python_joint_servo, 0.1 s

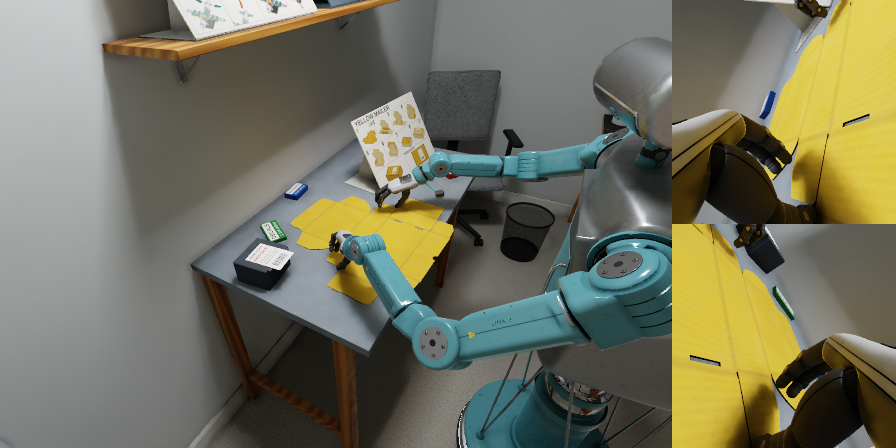R joints 53 40 -46 80 58 -37 -21, 662 -248 25, 38 -2 -92, 71 64 28, 52, tips 13 14 125, 21 81 126, 4 80 125. L joints 54 17 -46 74 33 -43 -13, 678 80 24, 43 3 -90, -64 72 -28, 48, tips 16 -18 124, 21 -81 126, 4 -80 125. Torso joints 267. Base. Camera 239 736 734, 44 -67 -60, -85 -52 -5
right.servo_j([0.922, 0.703, -0.803, 1.391, 1.005, -0.646, -0.368])
right.gripper.move(0.052)
right.move_thumb(0.013, 0.014, 0.125)
right.move_index(0.021, 0.081, 0.126)
right.move_middle(0.004, 0.080, 0.125)
left.servo_j([0.950, 0.293, -0.795, 1.298, 0.570, -0.749, -0.234])
left.gripper.move(0.048)
left.move_thumb(0.016, -0.018, 0.124)
left.move_index(0.021, -0.081, 0.126)
left.move_middle(0.004, -0.080, 0.125)
torso.move(0.267)
base.move(0.000, 0.000, 0.000)

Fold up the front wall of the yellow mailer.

right.servo_j([0.858, 0.709, -0.807, 1.537, 0.859, -0.682, -0.208])
right.gripper.move(0.056)
right.move_thumb(0.021, 0.009, 0.125)
left.servo_j([0.840, 0.413, -0.758, 1.501, 0.537, -0.802, -0.166])
left.gripper.move(0.059)
left.move_thumb(0.020, -0.007, 0.124)
left.move_middle(0.004, -0.081, 0.125)
